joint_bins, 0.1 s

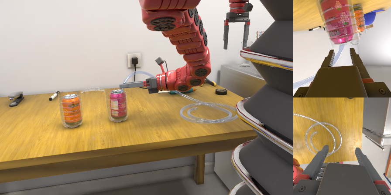R joints 52 34 -27 3 11 -36 15, 674 -269 275, 0 0 -100, -17 -99 0, 70. L joints 1 25 -19 -8 -82 -34 -50, 665 213 145, 38 92 -12, -90 40 15, 40. Torso joints 698. Camera -276 307 391, 94 -18 -30, -20 -98 -3

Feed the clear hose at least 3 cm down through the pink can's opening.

128 128 128 128 128 128 128 222 129 129 123 128 135 126 127 128 128
